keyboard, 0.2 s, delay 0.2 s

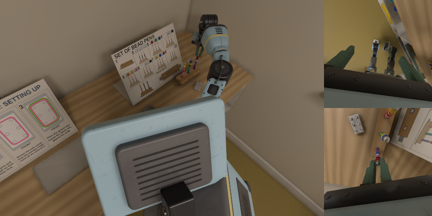R 278 802 909, -1 100 0, -95 -1 33, 12. L -126 697 -63, 0 100 0, 5 0 100, 110. Base. Camera 1741, 7 83 55, 100 -8 0

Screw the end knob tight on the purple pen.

R> e23 x3
